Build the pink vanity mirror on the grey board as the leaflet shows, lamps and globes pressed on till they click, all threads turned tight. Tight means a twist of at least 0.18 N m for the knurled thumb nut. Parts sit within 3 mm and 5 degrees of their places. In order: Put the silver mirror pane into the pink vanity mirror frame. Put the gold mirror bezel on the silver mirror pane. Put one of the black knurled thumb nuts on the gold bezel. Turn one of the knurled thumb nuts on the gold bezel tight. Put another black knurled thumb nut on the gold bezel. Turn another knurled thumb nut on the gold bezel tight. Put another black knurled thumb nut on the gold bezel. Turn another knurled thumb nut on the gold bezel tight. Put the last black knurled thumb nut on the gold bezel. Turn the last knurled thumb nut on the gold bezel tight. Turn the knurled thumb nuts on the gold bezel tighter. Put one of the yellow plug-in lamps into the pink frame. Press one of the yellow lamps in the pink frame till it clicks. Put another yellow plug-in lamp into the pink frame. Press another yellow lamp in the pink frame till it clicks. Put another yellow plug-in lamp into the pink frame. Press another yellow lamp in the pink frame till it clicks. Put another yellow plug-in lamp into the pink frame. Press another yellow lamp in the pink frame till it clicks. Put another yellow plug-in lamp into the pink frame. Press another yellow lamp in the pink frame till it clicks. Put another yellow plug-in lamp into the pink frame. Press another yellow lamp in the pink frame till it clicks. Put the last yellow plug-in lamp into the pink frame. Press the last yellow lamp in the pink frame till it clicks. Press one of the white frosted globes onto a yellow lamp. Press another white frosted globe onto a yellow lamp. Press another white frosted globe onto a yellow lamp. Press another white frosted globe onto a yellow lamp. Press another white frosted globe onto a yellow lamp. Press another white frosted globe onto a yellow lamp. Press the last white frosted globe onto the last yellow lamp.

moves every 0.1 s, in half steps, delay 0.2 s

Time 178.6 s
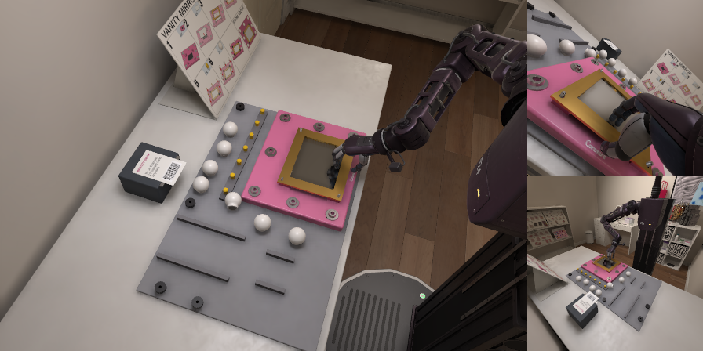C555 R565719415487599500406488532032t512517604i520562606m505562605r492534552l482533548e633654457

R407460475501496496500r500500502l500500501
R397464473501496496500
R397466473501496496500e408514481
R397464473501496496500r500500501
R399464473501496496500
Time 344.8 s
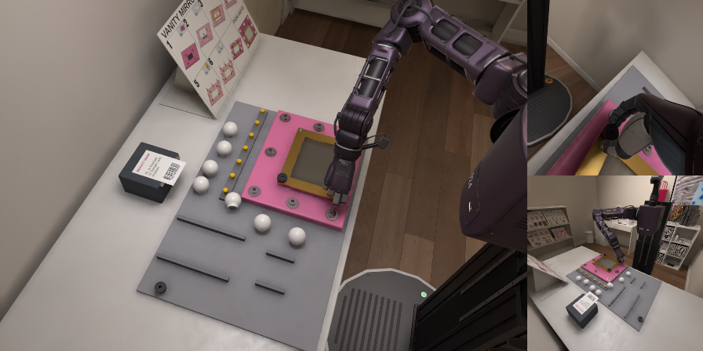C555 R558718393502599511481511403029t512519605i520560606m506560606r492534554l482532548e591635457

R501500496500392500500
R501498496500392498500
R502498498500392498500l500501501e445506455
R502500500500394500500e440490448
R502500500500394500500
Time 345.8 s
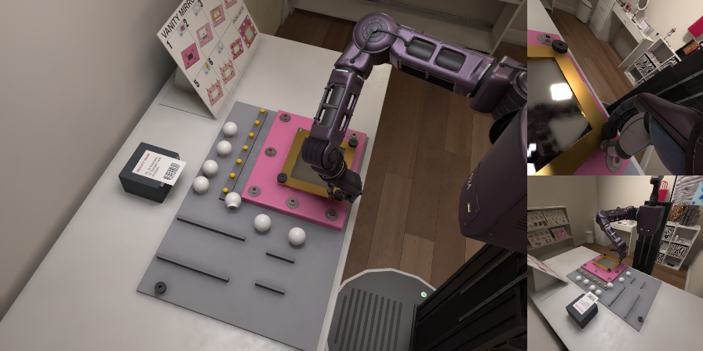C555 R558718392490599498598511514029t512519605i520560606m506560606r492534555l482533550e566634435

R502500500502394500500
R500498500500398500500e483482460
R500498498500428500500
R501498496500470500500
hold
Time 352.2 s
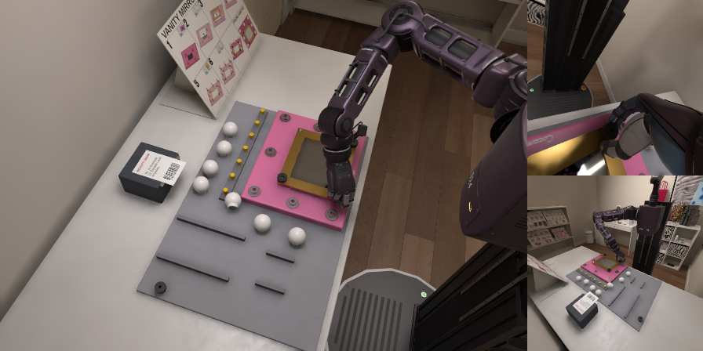C555 R557718393495599509539510409031t512517604i520560606m506561605r491534555l482533550e586639454

R502500498500392498500e439488446
R500498500501392496500e436480437
R498500500499394494500e434466427
R498500500501394492500e431450412
R500500500504394491500e440450407
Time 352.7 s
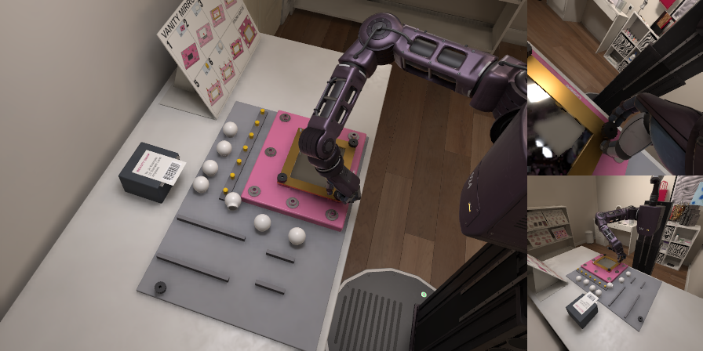C555 R557718392492600501598508481031t512517604i520560606m506561605r491534555l482533550e570638441

R500498500506394491500e453464414
R500498498505410493500
R500498498503448496500
hold
hold
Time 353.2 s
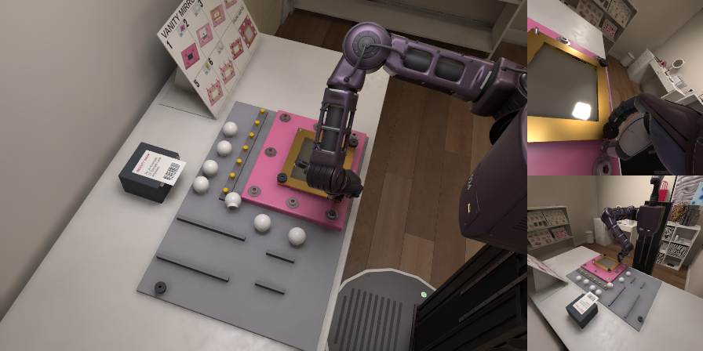C555 R557718392500600500577500564031t512517604i520560606m506561605r491534555l482533550e557629420

hold
Rt501503500i499498500m500499500
R500502498t501511498i499494499m500496499r500500499l500500499
Rt500505500i500494500m500496500r500499500l501500500
R500500498t500504500i500497500m500496500
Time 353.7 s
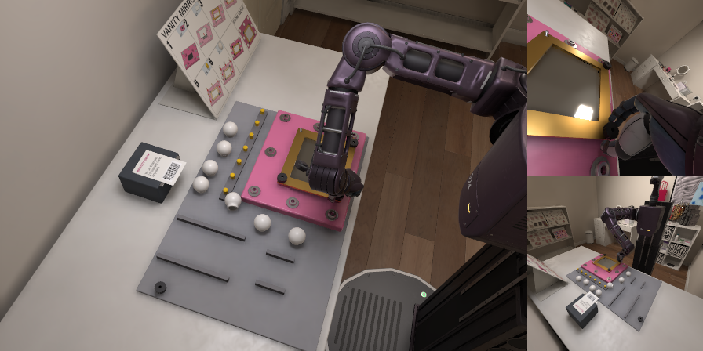C555 R557718393500600500575500566029t513519604i520559606m506560605r491534555l482533550e556628419

Rt500501500m500499500l500500501
Rt502516495i499492497m499493497r500501498l500500499
Rt503528488i498485495m499487495r500500497l500500498
Rt504532484i498482493m499485493
R500500498500516500500t504532484i497481493m500484493r500500498l501500498
R500498498500556500500t503530486m500485494r500500498l501501498
R502498498500592500500t502521491i497486495m500489496r500500498e521514549
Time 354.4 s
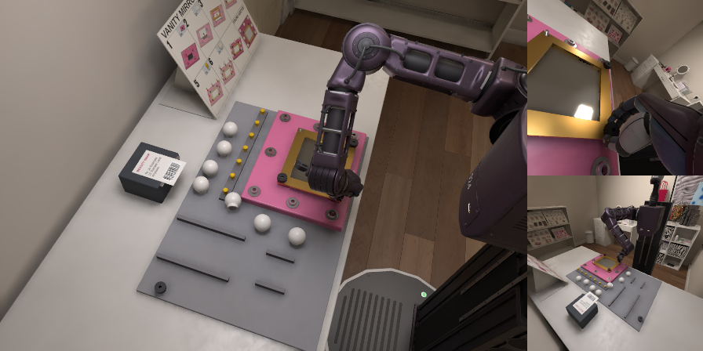C555 R557718393500600500576500565018t513526603i520556605m505557604r492534553l482533548e556629419

R502500498500606500500r500500498l500500498
R502500498500608500500t503524490m499488495r500500498l500500498e534508559
R502498498500608500500r500500498
R501498496500608500500t504528488i497485495m499487495r500501498l500501498e561524578
R501500496500608500500t503523491i498487496m500490496r500501498e576538585
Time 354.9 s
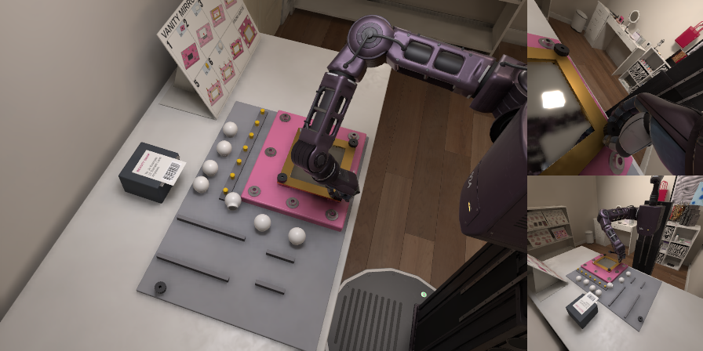C555 R557718393500600500600500495018t512525604i520555605m505556604r492534550l482533545e563632431

R503500496500608500500t503524490i498486495m500489496
R503498496500608500500t503527488i498484495m500488496r500501499l500501499
R503498496500606500500m500488495
R503500496500604500500t502523491i497487496m500490496e576504551
R501500496500600500500t502526489i497486495m500489495r500501499e574514542
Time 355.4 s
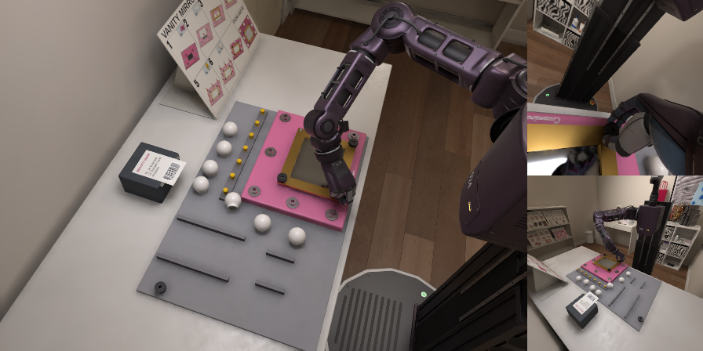C555 R558718393500600500550500413018t513525604i521555605m505556604r492535548l482534543e581637450

R501498496500586502500t503524490i497487495m500490496e565518532
R499500496500570502500t505528488i498485495m500488495e555526522
R499500494500566500500t507529487m499486495
R499498496500562500500t508528488i498487496m499487495
R497498495500554500500t510531485i497486495m499486494
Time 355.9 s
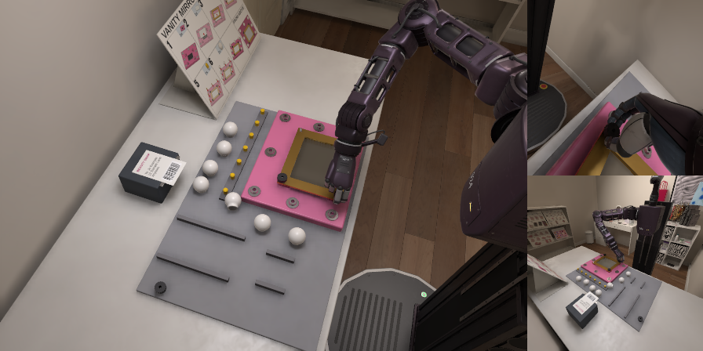C555 R558718393500600500471500404017t510525604i520554605m506556604r492536547l482535543e598640460

R496498497500546500500t511533483i496485494m500484493
R496500497500540500500t512533483
R496500497500540500500
R496498497502540500500t513533483
R496500497502540500500
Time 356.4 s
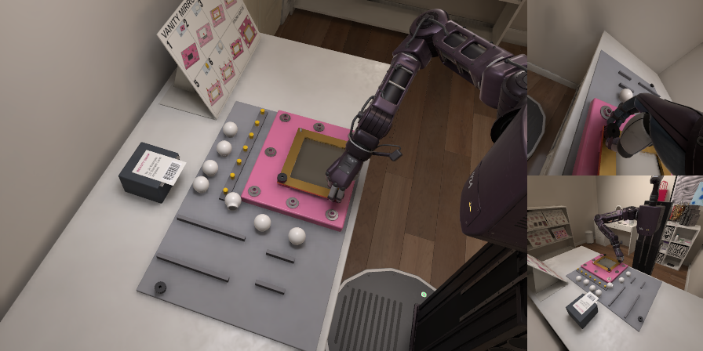C555 R558718393500600499431500427017t507525603i520552605m507556605r492536547l482535543e608649462

R496500497502540500500t514534483
R498498498502536500500
R496498497502522500500t516534483
hold
Rt517534482m497483492
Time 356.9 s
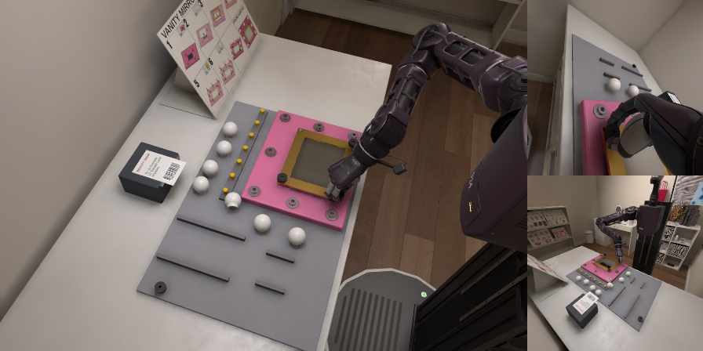C555 R558718392500600499411500455017t507525603i520552605m507556605r492536547l482535543e611657460

hold
R498500500500504500500
R498500500500512500500t517534482m500484493
R498498498502518500500
R498498498502514498500
